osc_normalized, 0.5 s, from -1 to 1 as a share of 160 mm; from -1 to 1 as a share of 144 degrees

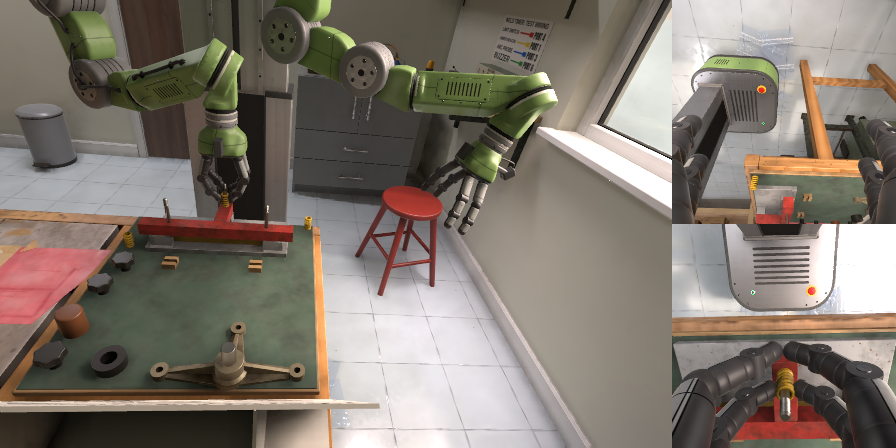R 183 8 96, 0 0 -100, 0 100 0, 0, tips 19 -8 144, 18 7 144, -18 14 146, -18 -13 146. L 246 475 131, 2 -38 -93, 100 3 0, 126, tips 18 74 147, 18 -74 147, -18 -74 147, -18 74 147. Base. Camera 872 153 487, -82 13 -55, 7 99 12

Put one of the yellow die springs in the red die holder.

[-0.003, 0.001, 0.003, 0.000, 0.000, 0.000, 0.58, 0.000, -0.073, 0.010, 0.000, 0.077, 0.014, 0.000, 0.084, 0.014, 0.000, -0.088, 0.015, 0.000, 0.000, 0.000, 0.000, 0.000, 0.000, -1.00, 0.000, 0.000, 0.000, 0.000, 0.000, 0.000, 0.000, 0.000, 0.000, 0.000, 0.000, 0.000, 0.000, 0.000, 0.000]
